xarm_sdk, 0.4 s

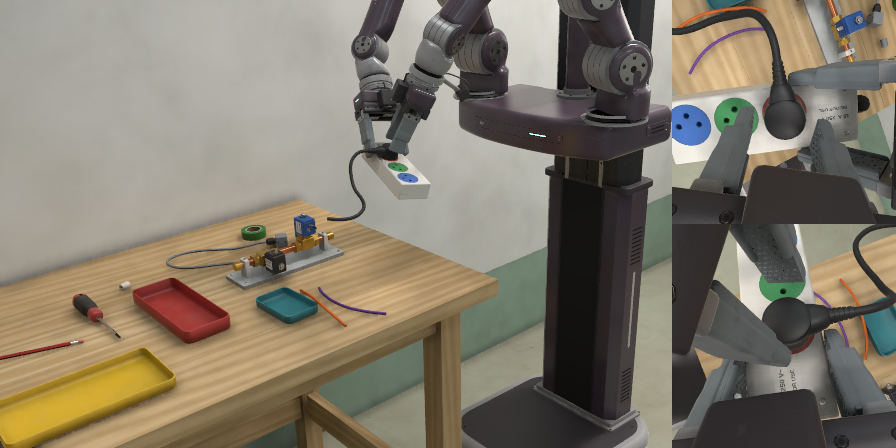R 458 -53 282, 25 51 -82, 96 -21 16, 64. L 461 -18 310, 27 -35 -89, -53 -83 17, 48. Base. Camera 1377 1135 699, -51 -78 -35, -82 57 -7
right.set_servo_cartesian([458.1, -53.4, 282.4, 168.7, -33.3, 83.9])
right.set_gripper_position(575)
left.set_servo_cartesian([461.4, -18.3, 310.3, 169.5, -24.5, -28.1])
left.set_gripper_position(438)
base.move(0.0, 0.0, 0.0)

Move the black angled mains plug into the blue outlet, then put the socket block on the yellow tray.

right.set_servo_cartesian([457.9, -53.6, 283.4, 168.6, -33.5, 84.0])
right.set_gripper_position(482)
left.set_servo_cartesian([468.4, -28.5, 292.0, 169.6, -24.7, -28.1])
